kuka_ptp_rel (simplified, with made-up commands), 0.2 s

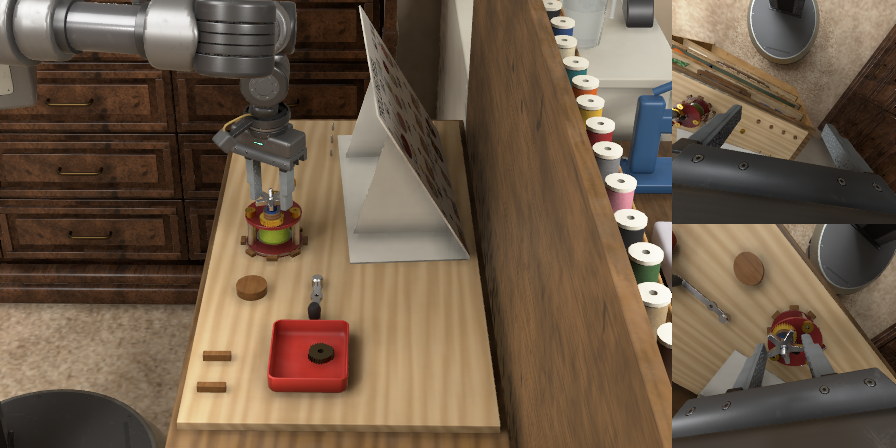R joints 95 34 -113 113 -70 -4 124, 465 -240 981, 0 0 -100, -70 72 0, 48. L joints 112 8 -87 142 -76 18 -134, 307 77 1149, 0 0 -100, 0 100 0, 110. Torso joints 845. Base. Camera 243 -1721 1912, 18 82 -55, 98 -22 -1

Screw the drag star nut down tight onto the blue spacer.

R: PTP_REL {A1 -1.31, A2 0.46, A3 2.18, A4 0.04, A5 -1.79, A6 -0.55, A7 25.35}
R: GRIP(40.1)
L: PTP_REL {A1 0.05, A2 -0.07, A3 0.05, A4 0.09, A5 0.03, A6 0.01, A7 0.18}
